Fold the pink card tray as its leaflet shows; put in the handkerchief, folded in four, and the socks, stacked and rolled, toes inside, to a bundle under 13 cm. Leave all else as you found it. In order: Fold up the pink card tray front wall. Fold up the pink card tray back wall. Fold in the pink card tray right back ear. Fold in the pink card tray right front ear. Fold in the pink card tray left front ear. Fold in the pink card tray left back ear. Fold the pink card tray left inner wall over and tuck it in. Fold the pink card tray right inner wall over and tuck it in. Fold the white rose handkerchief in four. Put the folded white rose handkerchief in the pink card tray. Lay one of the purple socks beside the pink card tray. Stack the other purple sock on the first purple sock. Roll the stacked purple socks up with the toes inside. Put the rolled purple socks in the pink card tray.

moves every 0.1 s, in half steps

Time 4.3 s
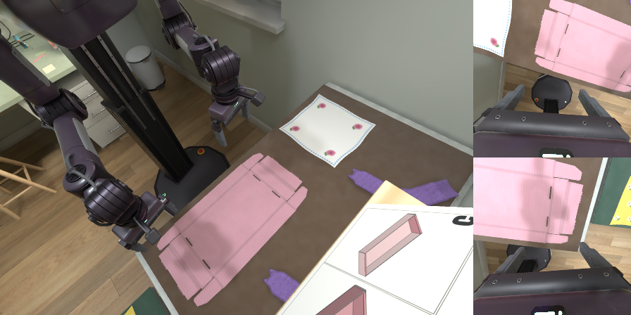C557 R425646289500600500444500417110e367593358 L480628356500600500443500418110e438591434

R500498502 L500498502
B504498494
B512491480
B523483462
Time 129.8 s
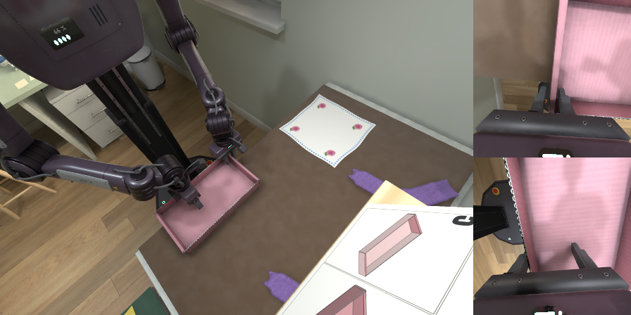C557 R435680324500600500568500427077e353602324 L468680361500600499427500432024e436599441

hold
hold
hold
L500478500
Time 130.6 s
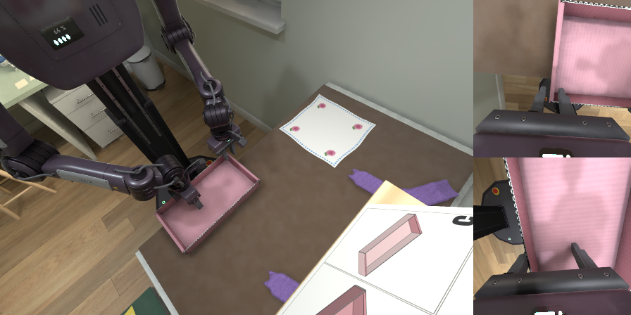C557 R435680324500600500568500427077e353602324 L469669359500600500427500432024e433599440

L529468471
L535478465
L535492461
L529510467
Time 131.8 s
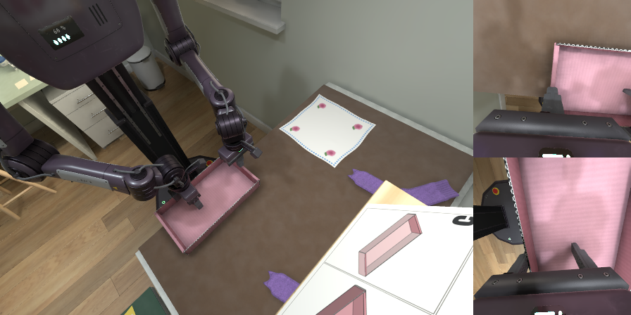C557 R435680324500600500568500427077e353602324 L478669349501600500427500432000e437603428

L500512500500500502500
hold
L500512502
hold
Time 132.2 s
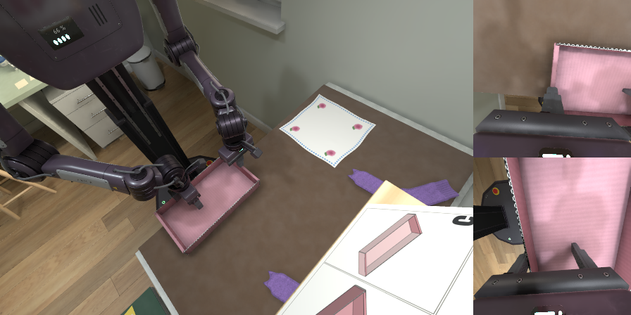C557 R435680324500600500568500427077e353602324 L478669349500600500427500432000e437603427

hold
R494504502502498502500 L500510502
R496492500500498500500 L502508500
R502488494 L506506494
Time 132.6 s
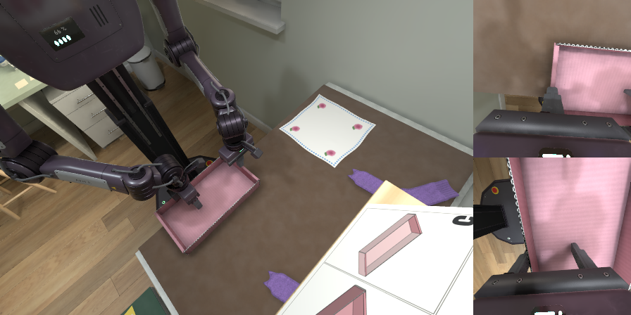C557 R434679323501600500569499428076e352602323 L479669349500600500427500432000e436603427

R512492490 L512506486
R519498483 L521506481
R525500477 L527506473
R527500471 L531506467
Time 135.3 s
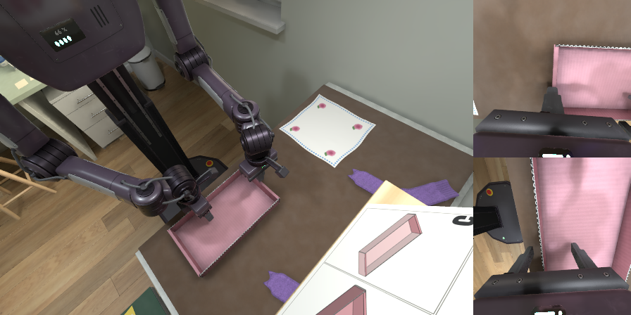C557 R446672311500600500569500428076e365603326 L495666333500600500420500440000e448604409

R502472506 L515488517498534500518
R512478504 L519490517500534500500
R518478505 L521490517500534500514
R524480507 L523490521500534500500
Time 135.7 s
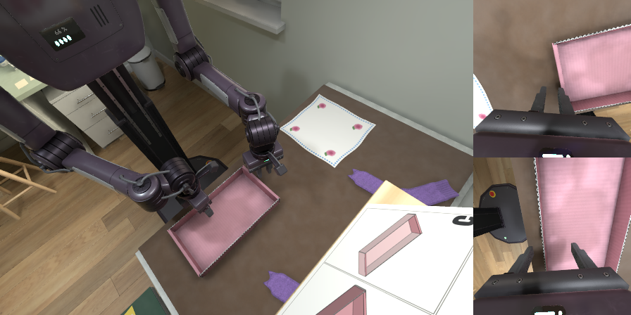C557 R448667312500600500569500428076e368603331 L500664337500600499407500463023e448604409

R528482509 L523492523500532500506
R532484509 L525494525500532500500
R538488509 L527494525500534500506
R540492511 L527496525500534500500
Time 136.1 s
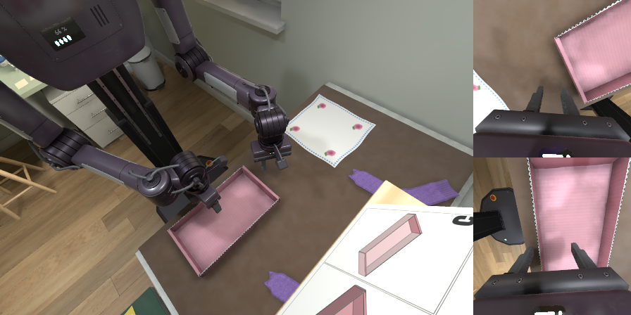C557 R456663314500600500569500428076e375602331 L506662342500600499401500488035e448604408

R540492511 L527498525500534500506
R540492509 L527498525500532498500
R540494509498500500474 L529496527500532498506
R540496511 L527498527500534500500
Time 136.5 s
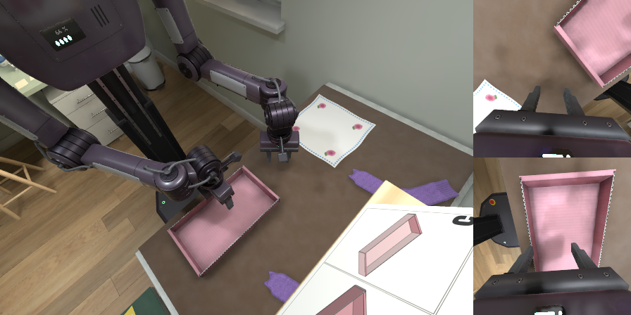C557 R465662316499600500569500428076e383600329 L513662348500600499401500514047e451603408

R540498511500502498500 L523498523500530500500
R524498507e533484477 L514498512502518500500
Re525484473
Re519486473 L498498500
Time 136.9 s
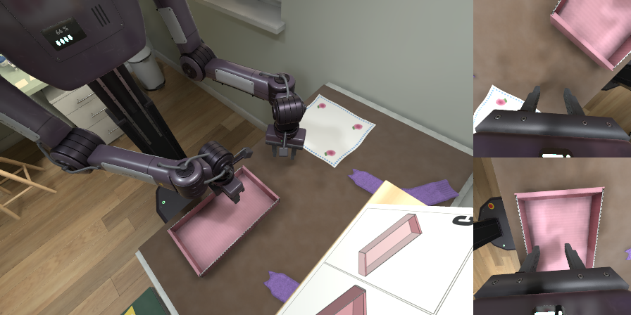C557 R471662318500600499568500427050e389597324 L516662351500600500404500529047e453603407

Re519486471
R498498500e521482469 L498498502500502500503
R514498504e527480477 L508498510498514500500
R530498507 L519500519498526500500
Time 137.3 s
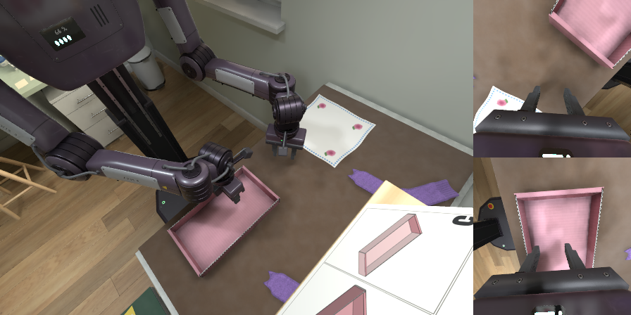C557 R472662318500600500568500427050e393594319 L517662351500600500406500533048e453603407

R536500509 L523500521500532500500
R534500509 L523498521500532498500
R532498509 L521498519500534498500
R528498507 L517500517500534500500
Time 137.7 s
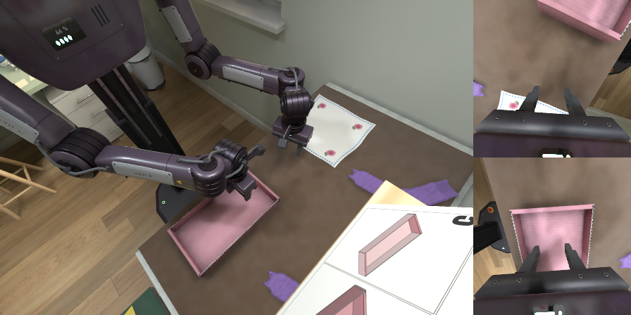C557 R481662320500600500568500427050e400590318 L523662356500600500417500556050e458602407

R524498507 L516498515500532500500
R520498505 L512498512500532500500
R510498504e520484495 L506498508500520500500
L500498502
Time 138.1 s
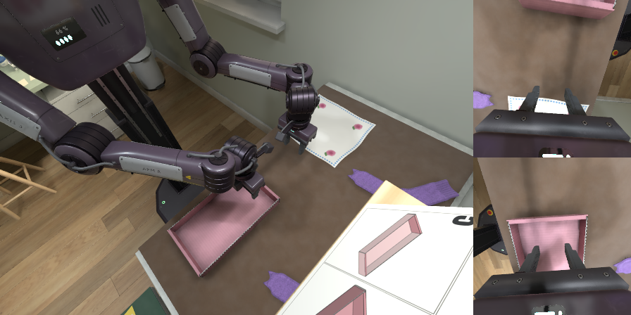C557 R486662321500600500568500427050e405586318 L526663359500600500431500573050e461601407

hold
hold
hold
R498498500
hold
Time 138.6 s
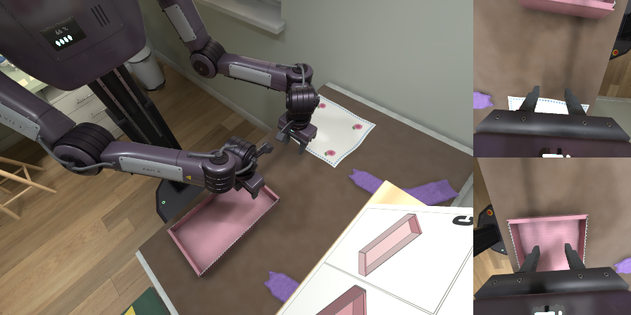C557 R485662321500600500568500427050e405586317 L526663358500600500431500573050e461601407

L496496502
hold
hold
hold
hold
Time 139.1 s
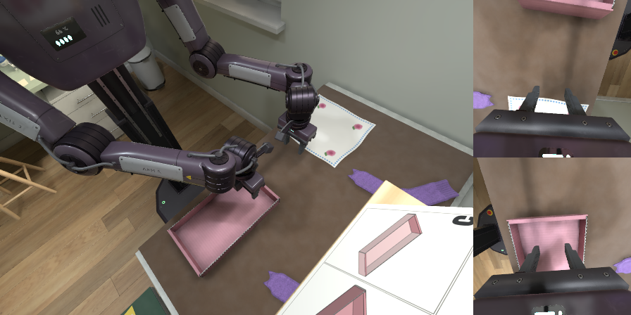C557 R485662321500600500568500427050e405586317 L526662359500600500431500573050e461601407

Re517480485
R498498502e527468475
Re527468477
Re525468481 Le512498502
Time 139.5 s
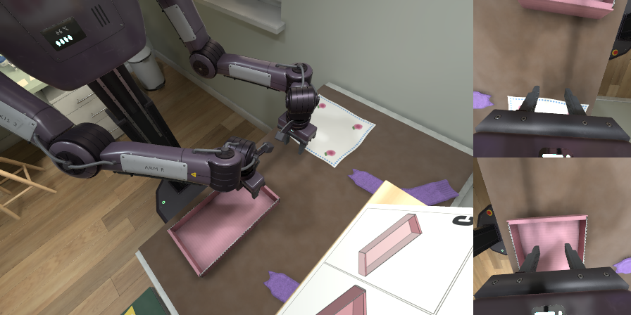C557 R486662321500600500568500427050e409581313 L526662359500600500431500573050e461601407

Re523468483
R496498500e521470485
Re514480492
hold
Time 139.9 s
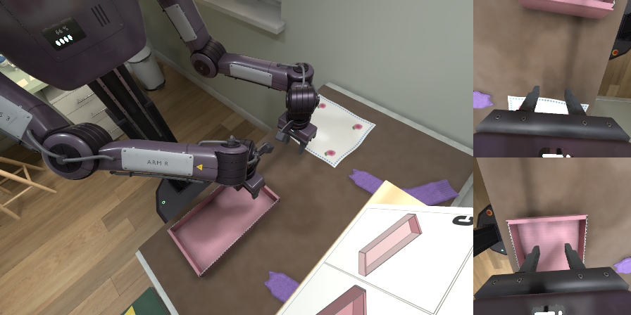C557 R486663321500600500568500427050e412576310 L526662359500600500431500573050e462601407

hold
hold
B500503500
B500510500
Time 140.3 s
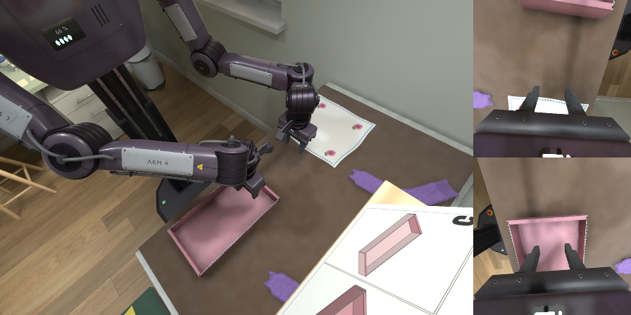C557 R486662321500600500568500427050e412576310 L526662359500600500431500573050e462601408

L498498502 B501519500
B501528500
B501536500
B500543500
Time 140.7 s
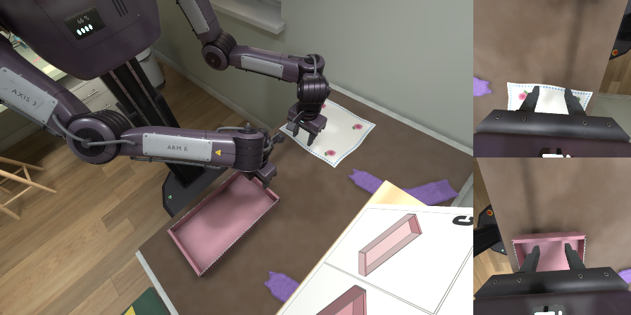C557 R496662331500600500568500427050e421576318 L536662368500600500431500573050e471601416

B501548500
B501552499
B501554499
B501555500
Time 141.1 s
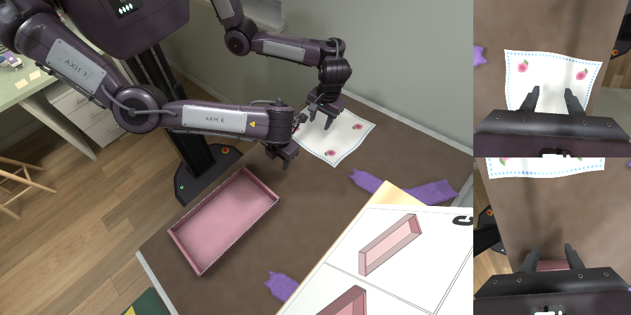C557 R514663347500600500568500427050e438576334 L554662384500600500431500573050e488601431

B501555500
B501554500
B501550500
B501545500
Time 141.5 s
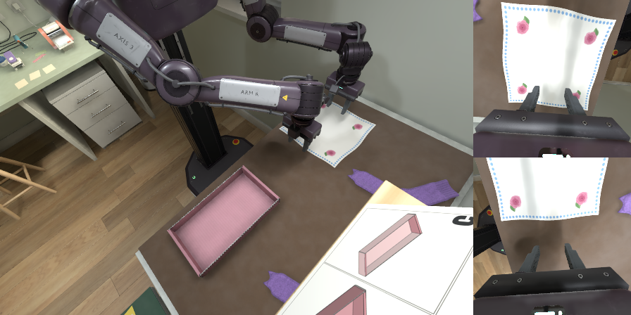C557 R531662363500600500568500427050e456576350 L572663400499600500431500573050e506601447

B501539499
B500531499
B500523500
B500515500
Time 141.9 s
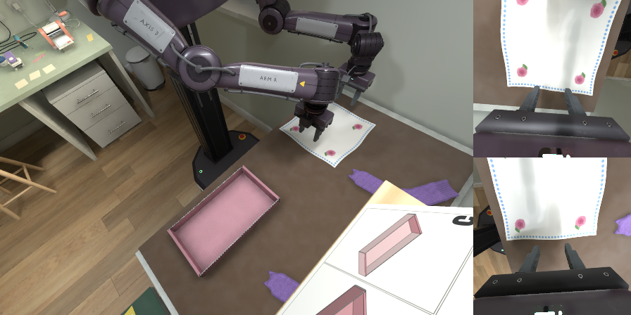C557 R541662371500600500568500427050e466576359 L581662408500600500431500573050e516601457

B500507500
hold
hold
hold
